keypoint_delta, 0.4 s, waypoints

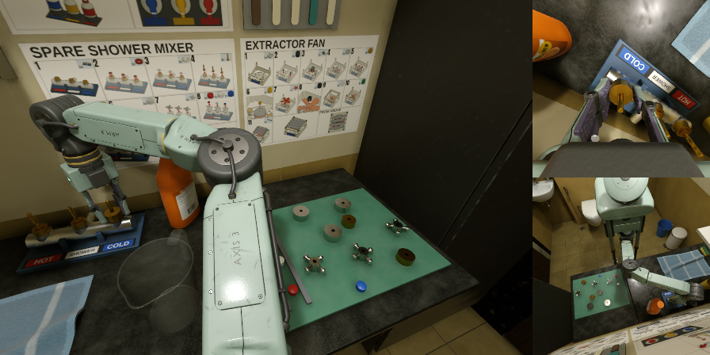R -390 399 433, 1 100 0, -62 0 -78, 36. Base. Head -13 34. Camera 488, 0 56 83, 100 0 0

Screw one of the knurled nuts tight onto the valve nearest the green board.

R499501502510500458489500542 B500500500 E501500
